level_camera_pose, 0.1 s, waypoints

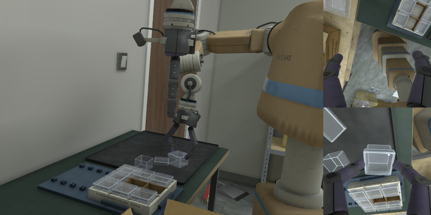R 84 337 981, -10 99 -11, 75 1 -66, 48, tips 0 -30 146, 0 35 145. L 29 106 613, 0 100 0, 4 0 100, 126, tips 0 75 146, 0 -74 147. Base. Camera 422, 1 19 98, 100 -8 0
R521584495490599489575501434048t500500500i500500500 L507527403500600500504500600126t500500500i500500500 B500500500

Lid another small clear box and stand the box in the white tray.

R521581495491599489576500435033t500522493i500467490 B500500499
